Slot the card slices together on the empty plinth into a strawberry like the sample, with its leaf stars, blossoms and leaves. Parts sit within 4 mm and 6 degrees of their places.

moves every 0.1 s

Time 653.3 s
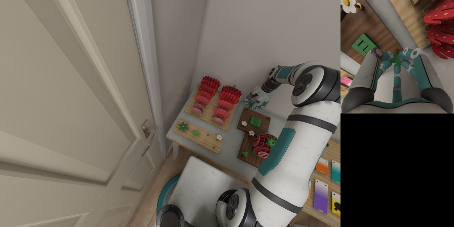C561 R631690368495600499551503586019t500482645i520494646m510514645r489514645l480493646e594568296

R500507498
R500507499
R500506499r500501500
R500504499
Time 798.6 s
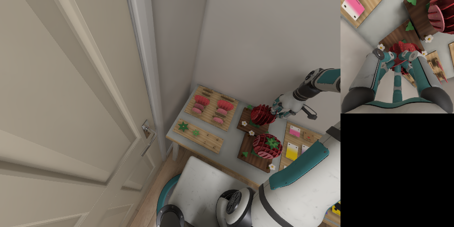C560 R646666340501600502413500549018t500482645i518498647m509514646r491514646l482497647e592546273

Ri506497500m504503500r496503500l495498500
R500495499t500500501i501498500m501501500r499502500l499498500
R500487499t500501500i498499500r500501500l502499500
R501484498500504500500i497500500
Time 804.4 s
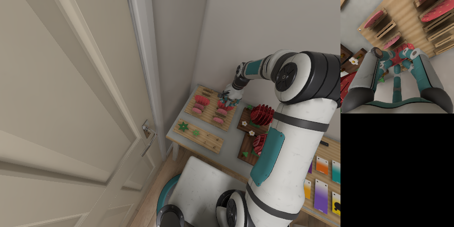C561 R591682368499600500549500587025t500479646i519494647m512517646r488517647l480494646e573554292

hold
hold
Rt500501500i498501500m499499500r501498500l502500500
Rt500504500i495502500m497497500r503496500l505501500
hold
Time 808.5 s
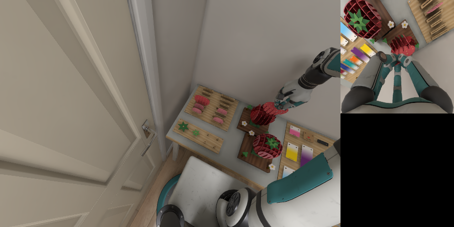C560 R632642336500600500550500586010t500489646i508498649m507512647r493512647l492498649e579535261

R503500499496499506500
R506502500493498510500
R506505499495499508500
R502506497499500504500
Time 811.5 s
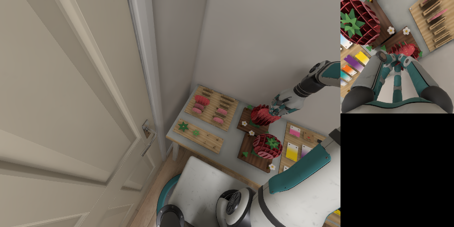C560 R634657335486599496548510587010t500489646i508498649m507512647r493512647l492498649e588542269

R503509497502501502500
R498508500500500498500
R495509502498500496500
R495512503497500496500
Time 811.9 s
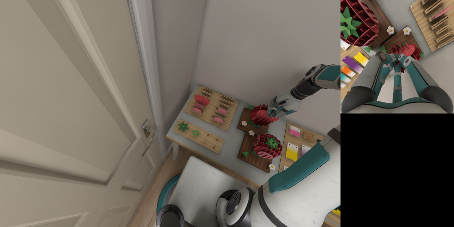C560 R633661336488599495549510587010t500489646i508498649m507512647r493512647l492498649e589543270

R498514502497501497500
R500513501
R500507500
hold
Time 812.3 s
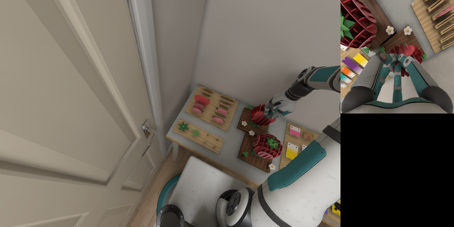C560 R632665336490599493550511586010t500489646i508498649m507512647r493512647l492498649e589545273

hold
R501500499
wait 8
Rt500501499i497504497m499496498r501496498l502504497
R500500498t500495499i505501498m502500499r498500499l495501498
Rt500490500i512499499m504503500r496503500l488499499
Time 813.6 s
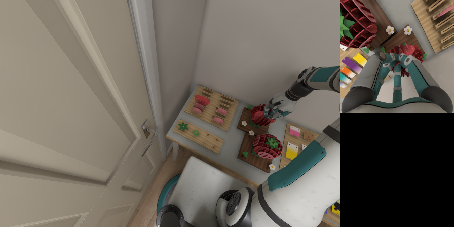C560 R633665336490599493550511586011t500488645i508498648m507512646r493512646l491498648e589545273

Rt500490500i513498498m504503500r496503500l486499499
Ri512498499m504503500r496503500l488498499
Rt500498501i508497499m503502500r497502500l492497499
R499493499i502498500m501501500r499501500l498498500
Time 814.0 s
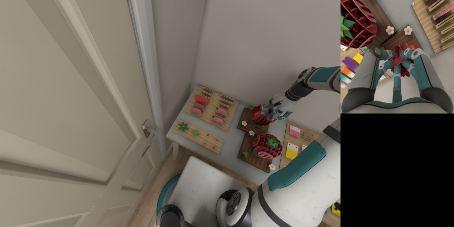C560 R633665336490599493550511586025t500478646i521496646m512516646r489516646l479496646e589545273

R499486498t500501501i499499501l501499501
R499485497501495499500t500501500
R500489496503489498500t500501500i498500500l503500500
R499494495504486497500t500501500
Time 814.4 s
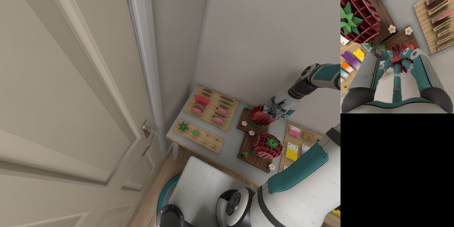C560 R632660335493600495540508591025t500479646i520495647m512516646r488516646l480495647e587542270

R499498494504486496500l501499499
R499500495504485496500t500501500i499499499l501499499
R500501495504485496500i499499500l501499500
R500504496503490498500
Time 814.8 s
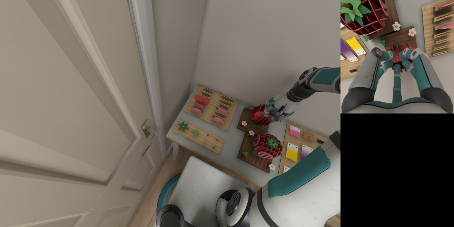C560 R632660334500600500520500598024t500480646i519494646m512516646r488516646l481494646e584539266

R500507498501496499500
R500509499
R500510499500500500500
R500510499m500501501
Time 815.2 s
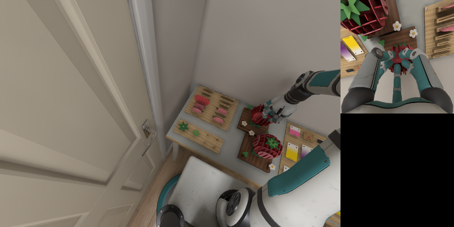C560 R632664334500600501518499598023t500480646i519494647m511515645r488516646l481494647e585540267

R500510499
R500509499m500502502
R500507499
R500504499m501503502
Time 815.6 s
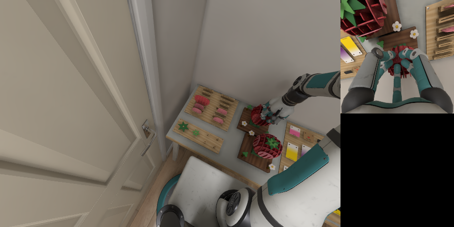C560 R632667334500600501518500598022t500480646i519494647m511514646r488516646l481494647e586541269

hold
Rm501504502
hold
Rt500499500i501500500m502506502l499499500
R500500498
R500498498m502507502
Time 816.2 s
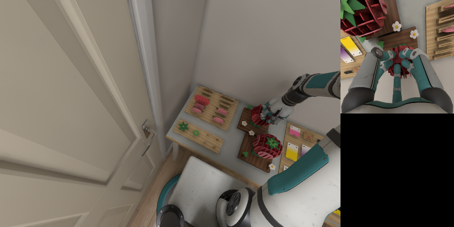C560 R632667334500600501518499598024t500479646i519494647m511516646r488516646l481494647e586541269

R498490500500501500500
R495480502500502500500m501503501
R485475507500503500500m500498499
R472477514500504500500m500497499
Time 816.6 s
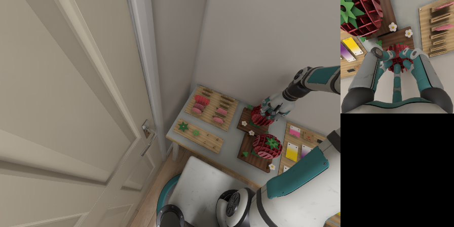C560 R627659337500600501521499598026t500479646i520494647m513519647r488516646l480493647e582539267

R462483520500505500500
R457490523500505500500
R455495524500505501500m499499500
R455497524500506501500
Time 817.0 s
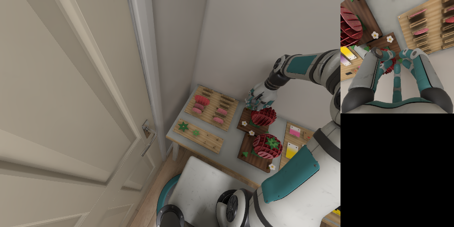C560 R608656347500600500529500596025t500479646i520494647m512517647r488516646l480493647e575537268

R456498523500506500500
R456499523500505500500
R456499523501505501500
R456499524501505501500
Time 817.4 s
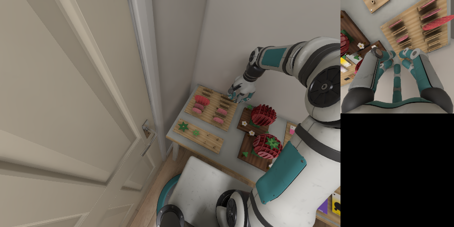C561 R588655358500600500537500593025t500479646i520494647m512517647r488516646l480493647e569539273

R456499523501505501500
R456500523500505501500
R457502523500506500500
R457505524501506500500
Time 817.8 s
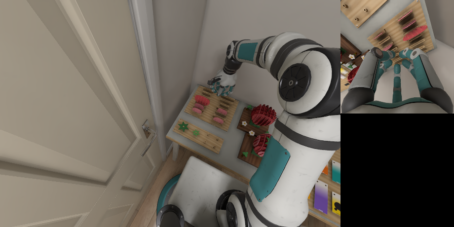C561 R569656370501600500545500589025t500479646i520494647m512517647r488516646l480493647e563543280

R460512521501505501500
R465519518500504501500
R475523513
R487525506501501500500
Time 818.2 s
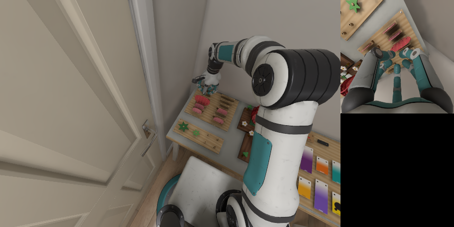C561 R556664377500600499549501587025t500479646i520494647m512517647r488516646l480493647e558549289

R496520501
R499513499
R500506499
hold
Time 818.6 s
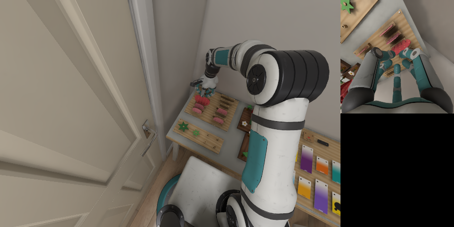C561 R555671378500600500550500587025t500479646i520494647m512517647r488516646l480493647e557552292

hold
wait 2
R501507498
R501516498500499501500
R501519498
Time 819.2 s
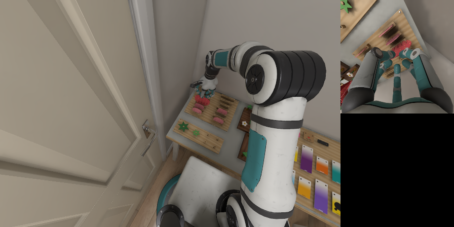C561 R555675378500600500549500587025t500479646i520494647m512517647r488516646l480493647e557553294

R501517499
R501512499
R501508498
R501506499
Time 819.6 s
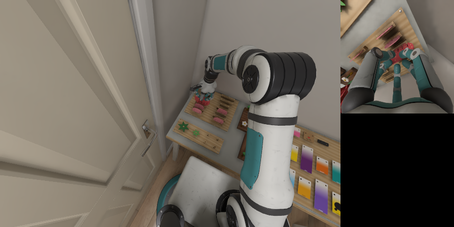C561 R555681377499600500549500587025t500479646i520494647m512517647r488516646l480493647e557556296

R501504501
hold
R501500499
hold
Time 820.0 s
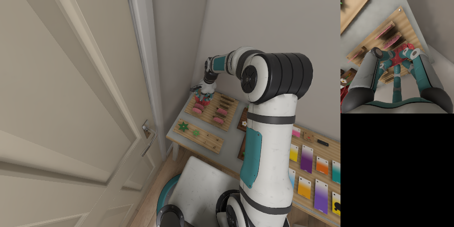C561 R555682378499600500549500587025t500479646i520494647m512517647r488516646l480493647e557557297

hold
Rt500501500i498500500m499498500r501499500l502501500
Rt500504500i495501500m497495500r503497500l505502500
hold
Rt500505500i495502499m497495499r503496500l505502499
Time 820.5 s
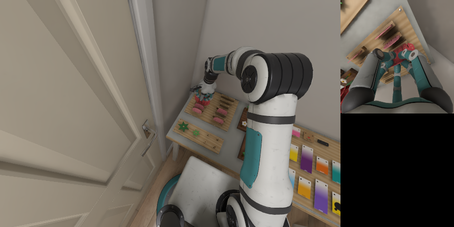C561 R555682378499600500549500587019t500482646i517494647m510514647r490514646l484495647e557557297

Rt500505500i494502499m496495499r502496500l506502499
Ri495502500m497495500r502496500l505502500
Rt500505500i496502500m500499500r503496500l504502500
Rt500505500i495502500m501500499r500499500l505502500
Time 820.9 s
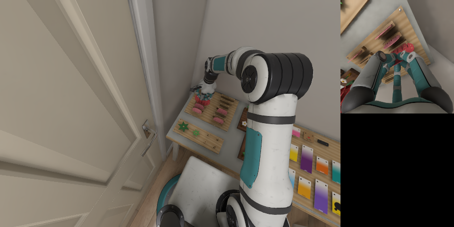C561 R555682378499600500549500587011t500487647i512495647m508511648r492511647l488496647e557557297

Rt500505500i494503499r500500499l506502499
Rt500506499i493503500l507503500
Rt500507499i492503501l508503501
Rt500503499i492502500m499497499r501497499l508502500
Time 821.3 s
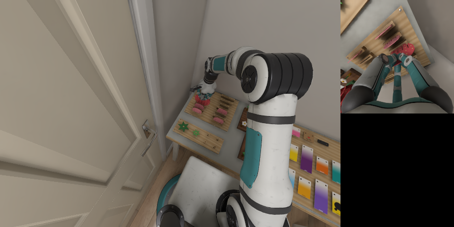C561 R555682378499600500549500587011t500490648i510497650m509513647r492513647l490498650e557557297

R500496499t500505497i492502494m497494497r503494497l508502494
R500486499t500505496
R502473498m497495497
R512463495
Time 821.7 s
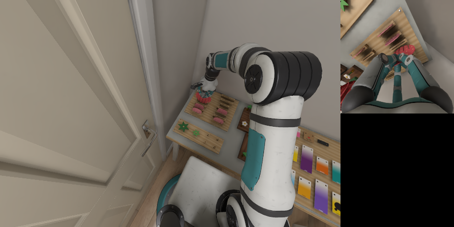C561 R556674377499600500549500587009t500490647i509498648m508512646r493512647l491498648e558554294

R523458492
R533461489i494502496l506502496
R540466486
R545470486500501500500t500504498
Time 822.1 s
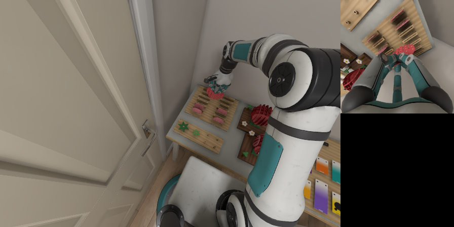C561 R569660374499600500549500587009t500490647i509498648m508512646r493512646l491498648e563546285

R546472485i495502496l505502496
R547475484t500503497
R548477484
R549479484
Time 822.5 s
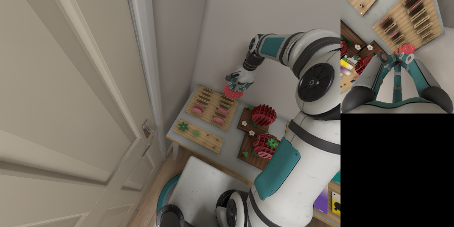C561 R590649367499600501550500587009t500490646i509498647m507512646r493512646l491498647e569542278

R550480485i495503497l505503497
R550481484
R550483484
R550485484
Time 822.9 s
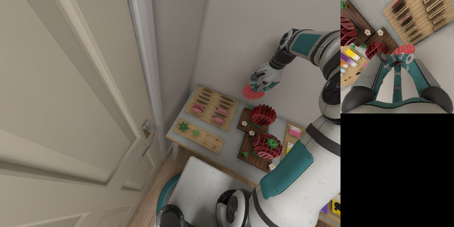C561 R612641361499600501550500587009t500490646i509498647m507512646r493512646l491498647e576540273

R551487484500501499500
R551490483i496503497l504503497
R548494484
R539502487
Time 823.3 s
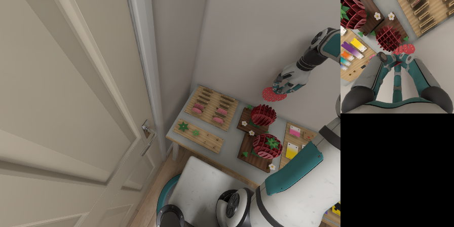C560 R636637353499600501550500586009t500490646i509498647m507512646r493512646l491498647e583541271

R527510490t500503498
R514511495
R504510498
R499506499
